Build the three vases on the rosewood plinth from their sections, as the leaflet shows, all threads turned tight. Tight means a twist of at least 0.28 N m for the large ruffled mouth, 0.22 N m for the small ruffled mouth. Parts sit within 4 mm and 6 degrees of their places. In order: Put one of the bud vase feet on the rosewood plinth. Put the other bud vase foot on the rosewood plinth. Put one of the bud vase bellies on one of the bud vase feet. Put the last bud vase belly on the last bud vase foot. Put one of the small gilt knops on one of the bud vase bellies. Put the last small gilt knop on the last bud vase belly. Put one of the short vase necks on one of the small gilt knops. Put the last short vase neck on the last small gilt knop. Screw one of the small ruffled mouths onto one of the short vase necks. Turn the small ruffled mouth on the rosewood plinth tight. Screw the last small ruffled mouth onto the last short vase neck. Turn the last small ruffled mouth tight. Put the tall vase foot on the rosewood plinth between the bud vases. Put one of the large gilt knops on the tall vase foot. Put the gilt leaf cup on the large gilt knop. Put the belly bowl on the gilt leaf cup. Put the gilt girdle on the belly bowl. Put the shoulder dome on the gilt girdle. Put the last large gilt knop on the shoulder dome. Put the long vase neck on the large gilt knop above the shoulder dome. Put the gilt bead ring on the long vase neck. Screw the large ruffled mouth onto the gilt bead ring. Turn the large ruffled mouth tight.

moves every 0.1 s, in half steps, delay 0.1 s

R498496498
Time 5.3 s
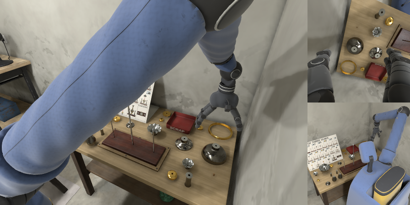C533 R571629401500600500402500522152t500408677i515590678m485590678e513496313

R498494498
R498488498e507498505
R498478498e507488505
R498470498e507480507
R496464499e507474507
R498454498e506466507
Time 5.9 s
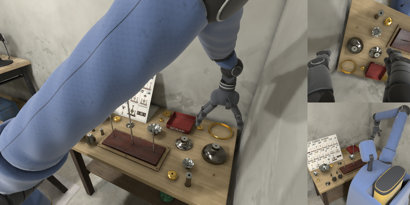C533 R571626401500600500402500522152t500408677i515590678m485590678e513492313

R498448498e503462505
R498444498e503460505
R496446499e505462505
R498448498e505462505
R498452498e506464507
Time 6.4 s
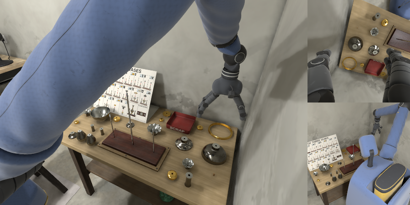C533 R570612401500600500402500522152t500408677i515590678m485590678e513480313

R498456498e507466507
R496458499e507466507
R498454498e506464507
R498454498e506464507
R498456498e507466507
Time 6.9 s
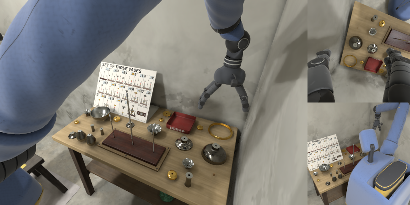C533 R571601401500600500402500522152t500408677i515590678m485590678e512469313

R496454499e507466505
R498454498e507466505
R498456498e507466507
R497456496e507466507
R496454499e507464507
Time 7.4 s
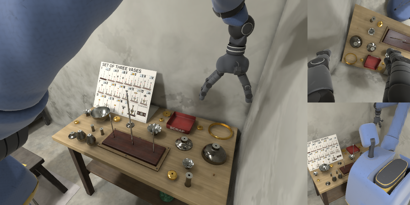C533 R571590401500600500402500522152t500408677i515590678m485590678e513458313

R496452499e507464507
R498454498e506464507
R498456498e506466507
R498456498e507466507
R498452498e507464505
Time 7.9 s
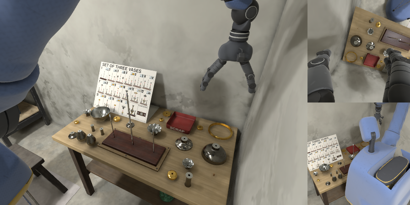C533 R571579401500600500402500522152t500408677i515590678m485590678e512447313

R497452496e507464507
R495454497e507464507
R496454499e507464507
R498452498e506462507
R498454498e506464507
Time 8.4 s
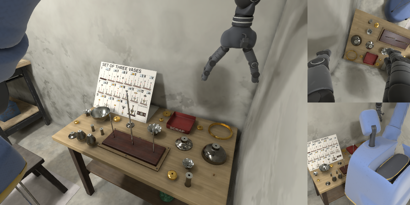C533 R571569401500600500402500522152t500408677i515590678m485590678e513435313

R496458499e507468507
R496462499e510470508
R498470498e512474508
R498480498e512486508
hold
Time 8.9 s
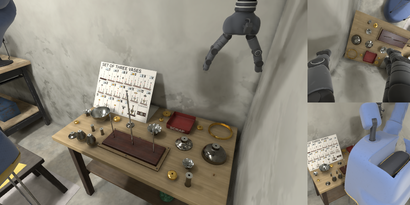C533 R571558401500600500402500522152t500408677i515590678m485590678e513425313

hold
hold
hold
hold
R482490481
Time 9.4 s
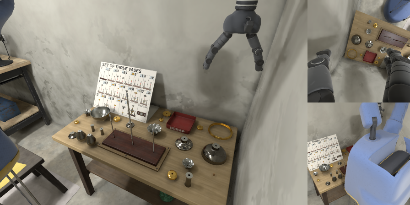C533 R571557401500600500402500522152t500408677i515590678m485590678e513424313

R468488464500502500500e509510453
R454484446500510500500e515522423
R448484437500520500500
R446484438500530500500
R447482441498536500500
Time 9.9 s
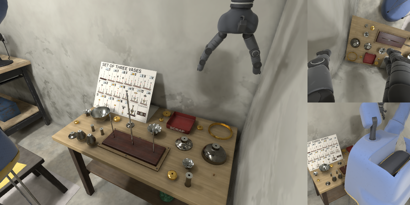C533 R561555390500600501405500532152t500408677i515590678m485590678e514425297

R448484445498538500500
R450486445498540502500
R452486447498540502500
R451486443498540502500
R450486443498538500500e480500445
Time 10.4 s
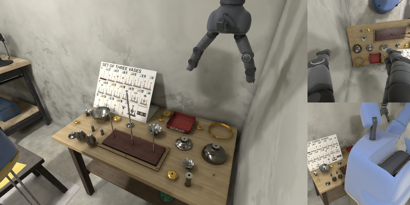C533 R549551375500600500422500563152t500408677i515590678m485590678e510426279

R450484443498538500500e482504442
R450484445498538500500e500532431
R452486447500538502500e504542428
R454488444498538502500e491528437
R454484444498538502500e477508446
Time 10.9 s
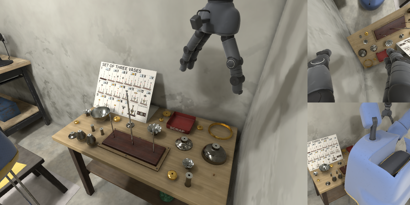C533 R537548361501600501449499586152t500408677i515590678m485590678e506431259

R448484443498538500500
R447482441498534500500
R450486445498524500500
R460488453498514502500
R471492467
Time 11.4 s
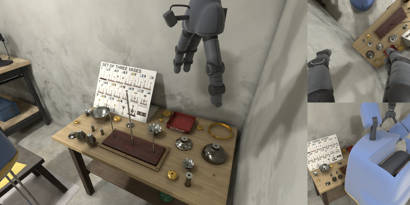C533 R524545346501600500476500597152t500408677i515590678m485590678e496432243

R481492479
R490496492
R494496499
R496496501500500500500
hold
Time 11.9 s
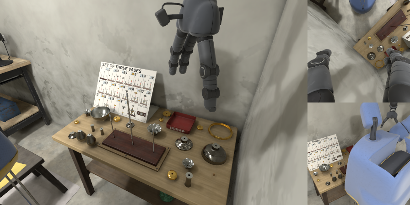C533 R521544342500600500477500597152t500408677i515590678m485590678e492432239

hold
hold
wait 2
R494496501
hold
hold
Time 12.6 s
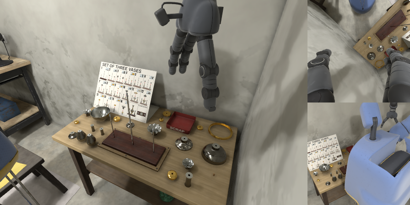C533 R521544342500600500477500597152t500408677i515590678m485590678e492431238

hold
B499500502
B497499510
B493498520
B489497531
B485497542
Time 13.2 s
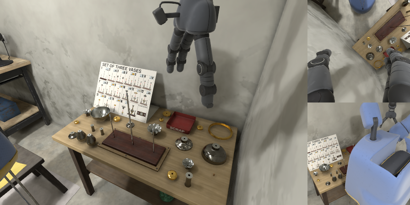C533 R520544346500600500474500597152t500408677i515590678m485590678e494432241

B481496551
B479494559
B476493567
B474493573
B473492577
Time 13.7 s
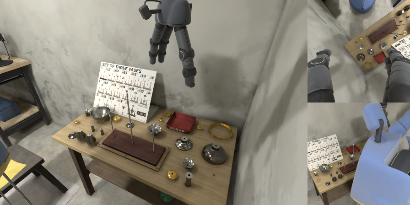C533 R510544368500600500456500590152t500408677i515590678m485590678e505431260

B472492581
B471492582
B471492581
B472492580
B474492576
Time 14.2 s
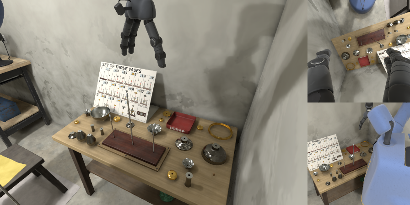C533 R487544396500600500432500573152t500408677i515590678m485590678e514431292

B475493572
B477494565
B480494557
B483495549
B486497540
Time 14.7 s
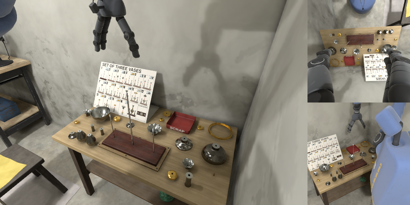C533 R464544414500600500417500555152t500408677i515590678m485590678e514431321

B489498529
B493498518
hold
hold
hold
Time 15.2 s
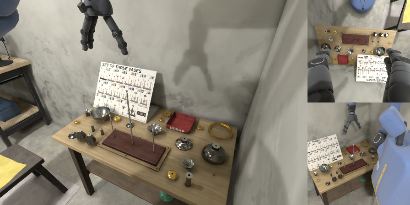C533 R452544420500600500411500545152t500408677i515590678m485590678e512431331

hold
hold
R500494498t500501500i500499500m500499500
R500478500t500509500i500491500m500491500
R499466504t500512500i500488500m500488500
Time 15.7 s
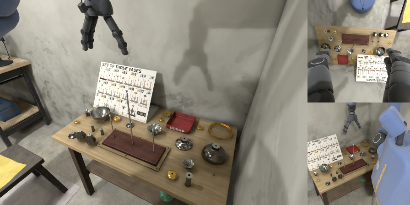C533 R452544420500600500411500545152t500408677i515590678m485590678e512431331

R499498525502498500500t500511500i500489500m500489500
R501544545504496499500t500509499i500490499m500490499
R505582556506494499500t500507500i500489500m500489500
R505596556510490500500t500506500i500489500m500489500
R502600551514488499500t500506500i500488500m500488500
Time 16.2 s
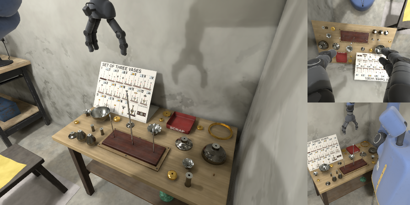C533 R453547427500600502410500544128t500424677i515574678m485574678e513434339

R501598545518486498500t500507500i500489500m500489500
R501598543518486498500t500507500i500489500m500489500
R501598545518486500500t500508500i500488500m500488500
R504600548516486501500t500509500i500489500m500488500
R504600548516484501500t500509500i500488500m500488500
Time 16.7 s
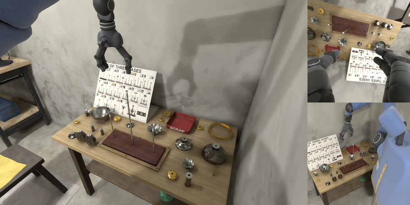C533 R454576443499599514405495532098t500435677i515555678m485555678e520450353

R504600548519484502500t500509500i500488500m500488500
R503600546519486502500t500509500i500488500m500488500
R505598546519486502500t500509500i500488500m500488500
R505598546517486503500t500511500i500489500m500489500
R505600546517486503500t500512500i500494500m500494500
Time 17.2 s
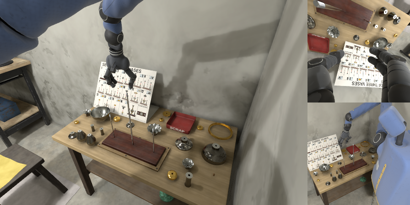C533 R455601455495597525402490519069t500447677i515539678m485539678e524465365

R505600546517486503500t500512500i500495500m500496500
R505602546517486505500t500512500
R505604544517486505500t500502499i500497499m500497499
R506604538517486505500t500505499i500495499m500495499
R505604534516486507500t500502500i500499500m500499500
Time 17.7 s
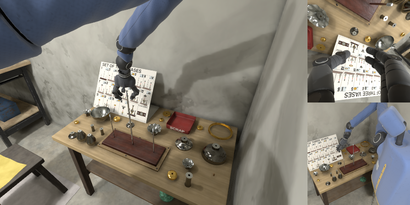C533 R457631470487592538401485503042t500465677i515529678m485530678e525481376

R504608528516486507500t500507499i500497499m500497499
R504606522515488505500t500502500i500502500m500502500
R503600514511490504500t500502500
R501590506507494503500i500503501
R500574500507496503500
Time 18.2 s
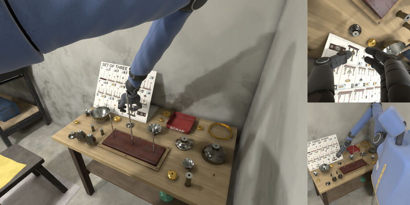C533 R458660478478586545402481490037t500469676i515528677m485528677e522497389

R500556498
R501536496
R499520496
hold
R500500498
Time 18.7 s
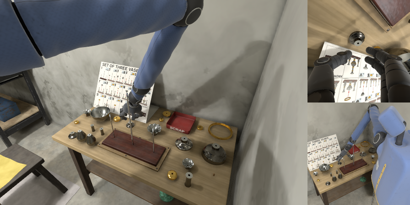C533 R458674479476585547403480487037t500469676i515529678m485529678e520507395

hold
hold
hold
R499510494
R498524492
R499532494
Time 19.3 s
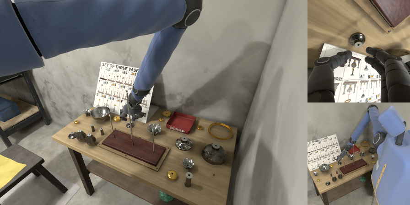C533 R458676478476585547403480488037t500469676i515529678m485529678e519508395

R499532496
R501524496
R499516496
hold
R500500498
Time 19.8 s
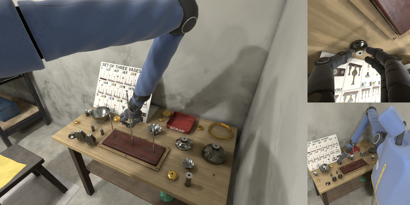C533 R458684478476585547403480487037t500469676i515529678m485529678e518514398

hold
R500498498
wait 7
R500494498
R499492496
hold
hold
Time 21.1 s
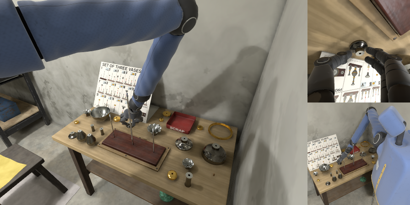C533 R458683478476585547403480488037t500469676i515529678m485529678e518514398

hold
Rt500505501i500495500
Rt500512497i500491498
Rt500512497
Rt500512496i500491497
Rt500510497i500491497
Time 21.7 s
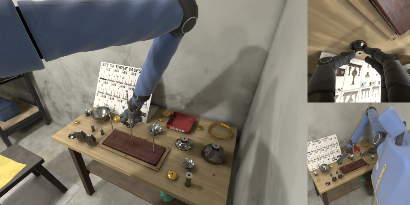C533 R458683478476585547403480488023t500480674i515522677m485529678e518514398

Rt500510497
Rt500510497
Ri500491497
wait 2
R500486498
R500474498
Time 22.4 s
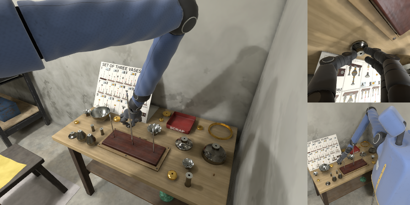C533 R458683478476585547403480488019t500484674i515523677m485529678e518514398

R500460498
R498448498500502500500
R500430500500508500500
R498414498498514502500e517454466
R499400496498520502500
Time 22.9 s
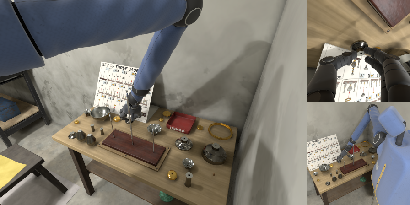C533 R458672478478585548403480490019t500485674i515523677m485529678e520506394

R497390496500524502500
R494390493500526500500
R489392486498526502500
R480396473498526502500
R471406457498526502500
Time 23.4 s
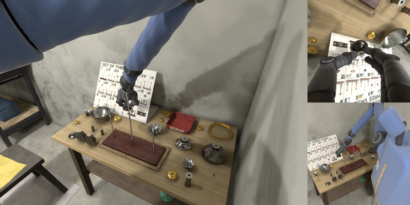C533 R457645476487585551403478511019t500485674i515523677m485529678e524490382

R458426437500526502500e507474472
R452446424500524502500e505488483
R449468421500520502500
R454484424498516500500
R458496435498512500500
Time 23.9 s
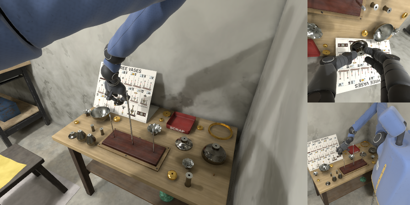C533 R447628460497584554408476532019t500485674i515523677m485529678e526482375

R467498448
R476500464
R485498479
R491498487
R496496493
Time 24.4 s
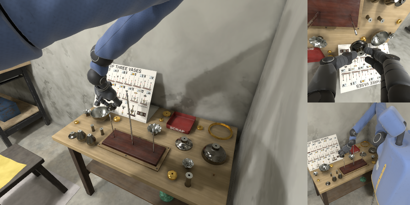C533 R440628449499585553410476537019t500485674i515523677m485529678e525484378

hold
hold
hold
R497500486
R495502475
R493506467
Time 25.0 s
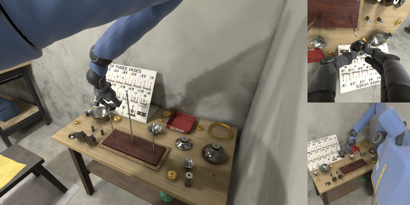C533 R439628448499585553410476537019t500485674i515523677m485529678e525484378

R493508467502502500500
R495510475
R497510484
R498510492
R499508496
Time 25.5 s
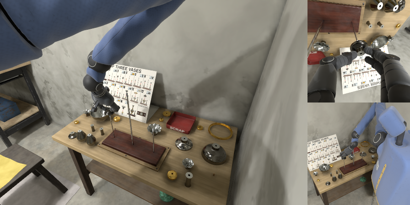C533 R438631441500584554410476538019t500485674i515523677m485529678e524485380

R498508498
R498506498
R499506496
R499504496
R500502498
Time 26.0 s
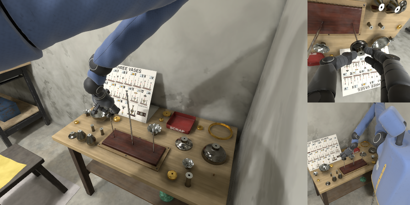C533 R438634441500584554410476537019t500485674i515523677m485529678e524487381

R498500498
hold
hold
hold
R500514498
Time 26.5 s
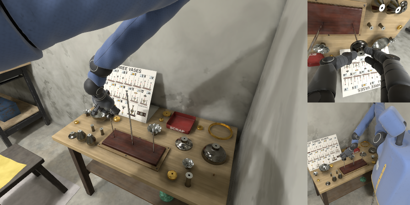C533 R438635441500584554410476537019t500485674i515523677m485529678e524488381

R502536498498498502500
R502560498496498503500
R499574496
R499590496496500501500
R499598496
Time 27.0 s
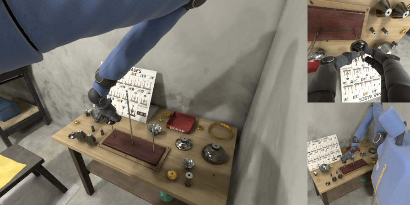C533 R438649441499585552410476537019t500485674i515523677m485529678e523495387

R499596496498498500500
R501586494
R501570496
R499554496
R499536496
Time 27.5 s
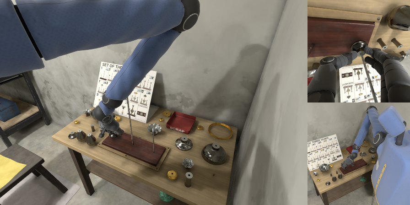C533 R438671441498586550410476537018t500485674i515523677m485529678e518511397

R499520496
R501508496
hold
hold
hold
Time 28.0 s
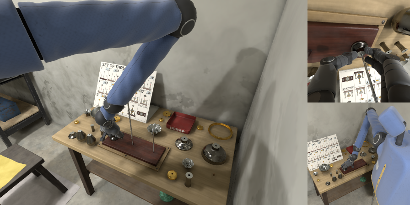C533 R438677441498586551410476537018t500486674i515524677m485529678e517516399

Rt500503499i500494499
Rt500501500i500499500
Rt500498500i500501500m500502500
Rt500497500i500502500m500503500
Rt500496500i500503499m500505500
Rt500496500i500504499m500503500
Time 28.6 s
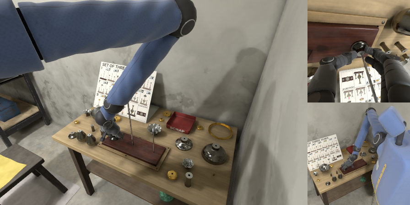C533 R438677441498586550410476537022t500484674i515526678m485530678e517516399

Rt500494501i500503500m500499500
R497496496t500491501i500501500m500497500
R488488482t500491502i500500501m500496500
R477478468t500493502i500500501
R459462459500494500500
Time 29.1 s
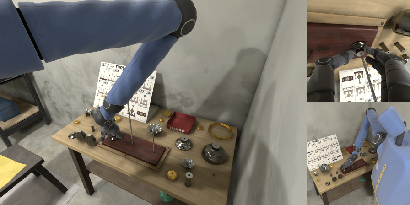C533 R437677440498586550410476537033t500474675i515529677m485531678e517516399

R439448463502486500500
R425440483502476498500t500499500
R415436503502468498500t500499500
R411438522502464498500
R409442533502462498500
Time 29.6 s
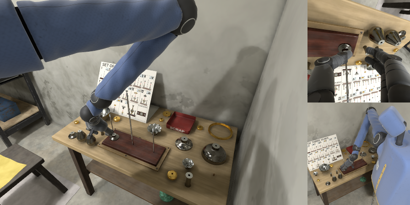C533 R421664434491586550405477522037t500470676i515529678m485529678e517514399

R406454538500460500500
R402470539500462500500
R398490539502462500500
R400510541502462500500
R400528541502462500500
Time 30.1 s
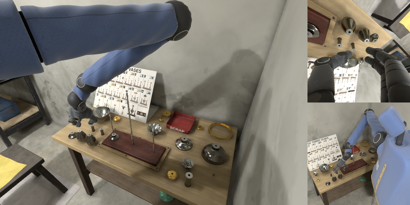C533 R398654443477586546403478491037t500470677i515529678m485529678e514521404

R408542537504464499500
R419550531504468499500e455562540
R431550524502476500500
R449550519502484502500
R471550508500492500500
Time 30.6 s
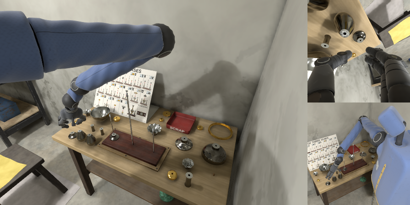C533 R372666454463585538411480459037t500470677i515529678m485529678e502539415

R490534502
R498520498
R499508496
R499502496
R500500498
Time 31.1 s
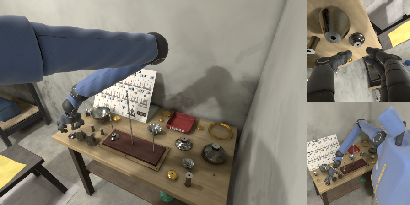C533 R368675455462585536413480455037t500470677i515529678m485529678e498546417

hold
hold
hold
R502508498502498500500
R502520498
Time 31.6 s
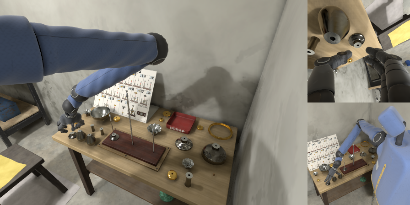C533 R368675455462585536413480455037t500470677i515529678m485529678e498546417

R502528498
R502528498500500502500
R502524498
R501516496
R499506496
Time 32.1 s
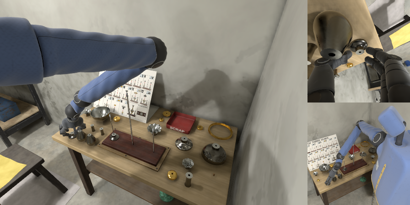C533 R368682456461585536413480455037t500469677i515529678m485529678e496549417

hold
hold
R500498498
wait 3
Rt500506501i500495501
Rt500512497i500491498
